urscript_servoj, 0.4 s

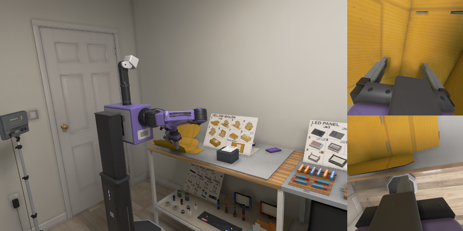R joints 95 57 63 138 -95 -83 110, 368 -158 75, 23 3 -97, 2 -100 -2, 0. L joints 83 26 77 101 -108 -78 18, 542 21 68, 49 -8 -87, -87 0 -49, 94. Torso joints 804. Base. Camera -809 -1256 655, 71 67 -20, 68 -73 -6
servoj([1.6635, 0.9924, 1.1043, 2.4066, -1.6505, -1.4546, 1.9152]) # right
rq_move(255) # right
servoj([1.4433, 0.4540, 1.3444, 1.7636, -1.8796, -1.3655, 0.3111]) # left
rq_move(0) # left
set_torso([0.804])
set_base([0.000, 0.000, 0.0000])

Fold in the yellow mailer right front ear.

servoj([1.6488, 1.0115, 1.0952, 2.4128, -1.6977, -1.4368, 1.9323]) # right
servoj([1.4471, 0.4483, 1.3396, 1.7656, -1.8863, -1.3763, 0.3234]) # left
set_base([0.000, 0.000, -0.0001])
